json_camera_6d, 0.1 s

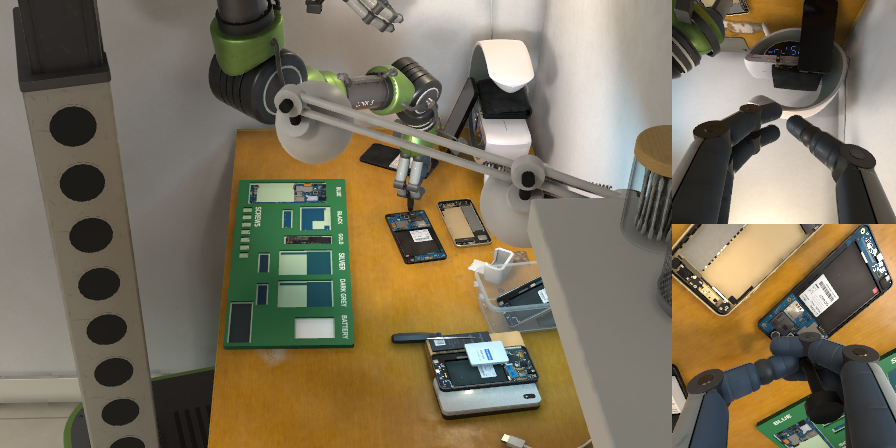R 135 -49 1794, -6 88 47, -40 41 -82, 0, tips 0 4 125, 12 -2 128, -12 3 128. L 95 -357 1783, 76 57 31, 8 -55 83, 4, tips 0 11 146, 12 -10 147, -12 -10 147. Base. Camera 1054, 0 -81 -58
{"right": {"position": [0.135, -0.049, 1.794], "rotation": [0.914, 0.236, -0.331, -0.403, 0.414, -0.816], "gripper": 0.000, "thumb": [0.000, 0.004, 0.125], "index": [0.012, -0.002, 0.128], "middle": [-0.012, 0.003, 0.128]}, "left": {"position": [0.095, -0.357, 1.783], "rotation": [-0.642, 0.609, 0.466, 0.078, -0.552, 0.830], "gripper": 0.004, "thumb": [0.000, 0.011, 0.146], "index": [0.012, -0.010, 0.147], "middle": [-0.012, -0.010, 0.147]}, "base": [0.000, 0.000, 0.000]}

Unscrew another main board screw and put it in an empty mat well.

{"right": {"position": [0.126, -0.049, 1.796], "rotation": [0.993, -0.072, 0.099, 0.121, 0.462, -0.879], "gripper": 0.000, "thumb": [0.000, 0.019, 0.111], "index": [0.012, -0.017, 0.118], "middle": [-0.012, -0.008, 0.119]}, "left": {"position": [0.095, -0.357, 1.783], "rotation": [-0.642, 0.609, 0.466, 0.078, -0.553, 0.830], "gripper": 0.005, "thumb": [0.000, 0.012, 0.146], "index": [0.012, -0.011, 0.147], "middle": [-0.012, -0.010, 0.146]}, "base": [0.000, 0.000, 0.000]}
